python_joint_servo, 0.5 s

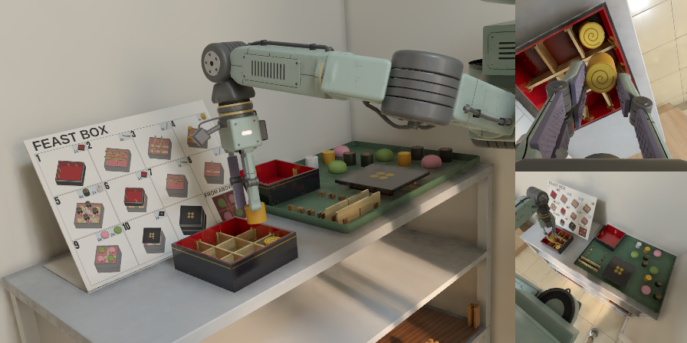R joints -101 108 82 99 -106 -103 113, 515 387 129, -15 5 -99, -91 39 16, 32. Torso joints 618. Base. Camera -222 1027 458, 71 -64 -28, -69 -72 -10
arm.servo_j([-1.768, 1.878, 1.429, 1.734, -1.846, -1.802, 1.981])
arm.gripper.move(0.032)
torso.move(0.618)
base.move(0.000, 0.000, 0.000)

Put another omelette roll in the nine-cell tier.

arm.servo_j([-1.735, 1.841, 1.499, 1.552, -1.743, -1.792, 2.173])
